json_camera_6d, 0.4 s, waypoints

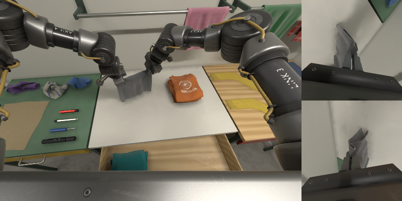R -15 -184 723, -30 20 93, 41 91 -6, 5. L -175 -118 675, -7 10 99, -41 -91 6, 5. Base. Head 0 54. Camera 1556, 0 -58 -81
{"right": {"position": [-0.015, -0.184, 0.723], "rotation": [0.862, -0.362, 0.356, 0.407, 0.912, -0.059], "gripper": 0.005}, "left": {"position": [-0.175, -0.118, 0.675], "rotation": [-0.910, 0.402, -0.101, -0.409, -0.911, 0.061], "gripper": 0.005}, "base": [0.000, 0.000, 0.000], "head": [-0.001, 0.950]}

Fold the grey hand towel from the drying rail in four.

{"right": {"position": [-0.001, -0.144, 0.734], "rotation": [0.861, -0.362, 0.356, 0.408, 0.911, -0.061], "gripper": 0.001}, "left": {"position": [-0.161, -0.078, 0.687], "rotation": [-0.910, 0.404, -0.097, -0.410, -0.911, 0.053], "gripper": 0.000}, "base": [0.000, 0.000, 0.000], "head": [0.000, 0.950]}
